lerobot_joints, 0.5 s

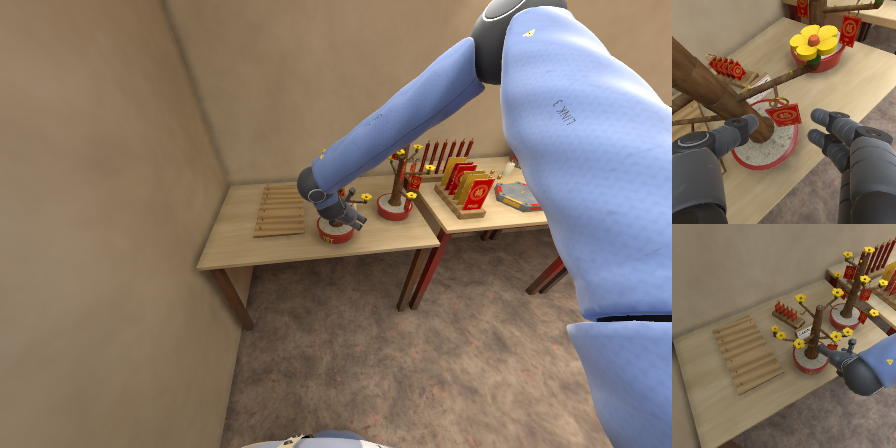R joints 114 4 -130 111 -72 -31 -34, 828 -11 167, 71 -21 -67, -50 -82 -28, 68, tips 0 -46 177, 15 44 179, -15 44 178. Torso joints 556. Base. Head 3 41. Camera 141 2 720, 75 4 -66, 5 -100 0
{"j1.pos": 114.1, "j2.pos": 3.8, "j3.pos": -129.6, "j4.pos": 111.1, "j5.pos": -72.1, "j6.pos": -31.5, "j7.pos": -33.8, "grip.pos": 44, "thumb_x.pos": 0.0, "thumb_y.pos": -45.8, "thumb_z.pos": 176.7, "index_x.pos": 15.2, "index_y.pos": 44.5, "index_z.pos": 178.6, "middle_x.pos": -15.2, "middle_y.pos": 44.2, "middle_z.pos": 178.1, "t1.pos": 556.0, "forward.pos": 0.0, "left.pos": 0.0, "turn_left.pos": 0.0, "pan.pos": 3.0, "tilt.pos": 41.1}

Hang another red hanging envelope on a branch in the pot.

{"j1.pos": 117.0, "j2.pos": 9.1, "j3.pos": -130.2, "j4.pos": 126.0, "j5.pos": -75.5, "j6.pos": -46.7, "j7.pos": -3.3, "grip.pos": 52, "thumb_x.pos": 0.0, "thumb_y.pos": -50.8, "thumb_z.pos": 176.6, "index_x.pos": 15.2, "index_y.pos": 49.8, "index_z.pos": 178.5, "middle_x.pos": -15.2, "middle_y.pos": 49.9, "middle_z.pos": 178.1, "t1.pos": 555.4, "forward.pos": 0.0, "left.pos": 0.0, "turn_left.pos": 0.0, "pan.pos": 3.0, "tilt.pos": 41.1}
